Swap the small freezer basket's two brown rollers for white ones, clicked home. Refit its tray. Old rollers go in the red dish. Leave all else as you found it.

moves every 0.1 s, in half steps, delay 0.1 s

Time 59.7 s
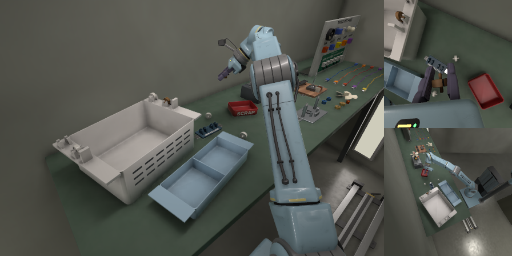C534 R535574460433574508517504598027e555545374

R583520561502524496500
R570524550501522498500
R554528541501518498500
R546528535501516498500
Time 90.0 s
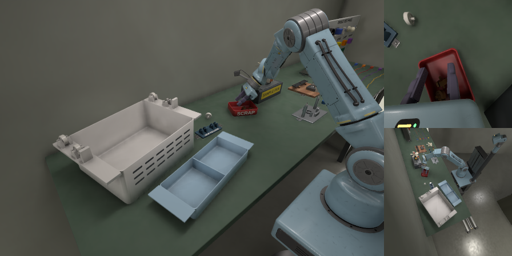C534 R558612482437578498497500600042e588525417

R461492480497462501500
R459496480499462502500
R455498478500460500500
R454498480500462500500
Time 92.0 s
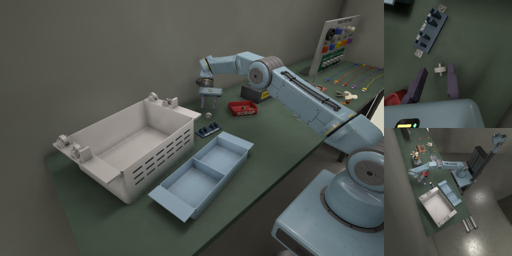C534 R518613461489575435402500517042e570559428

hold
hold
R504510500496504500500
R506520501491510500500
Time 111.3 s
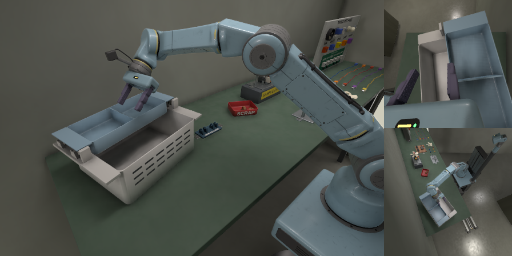C534 R455565382457565437418501557068e551529380

R499476497
R499494502
hold
R500500500
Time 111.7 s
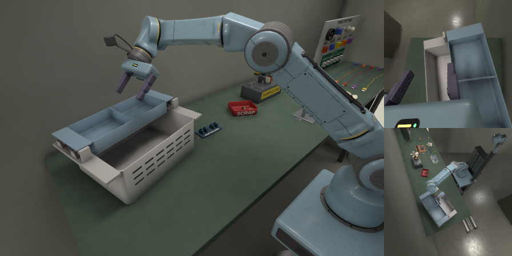C534 R455558382456563436418500557072e552528380

hold
hold
hold
hold
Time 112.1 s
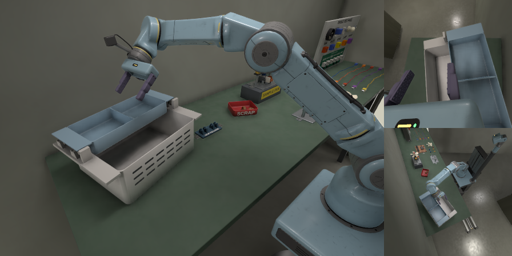C534 R455558382456563436418500557072e552528380

hold
hold
hold
hold
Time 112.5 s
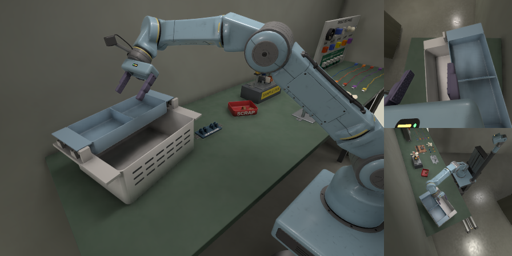C534 R455558382456563436418500557072e552528380

done
